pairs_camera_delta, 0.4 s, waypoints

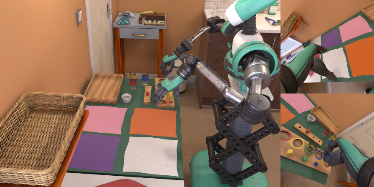R 172 -138 1915, -4 81 58, -99 -8 6, 6, tips 15 34 124, 23 50 124, 7 61 126, -10 43 56, -22 42 51. L 128 27 1402, -1 86 52, 98 -9 18, 96, tips 15 12 123, 21 -106 124, 4 -106 125, -13 -107 122, -28 -104 102. Base. Camera 1782, 1 -86 -52

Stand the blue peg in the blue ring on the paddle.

R: position x=+22 y=+29 z=+32 rotation rx=+0.8 ry=+0.0 rz=+0.1 grip=-6 thumb thumb_x=-2 thumb_y=+11 thumb_z=-3 index index_x=+1 index_y=+0 index_z=+0 middle middle_x=-1 middle_y=-12 middle_z=-5 ring ring_x=+0 ring_y=+0 ring_z=+0 little little_x=+0 little_y=+0 little_z=+0 | base forward=+0 left=+0 turn_left=+0.0
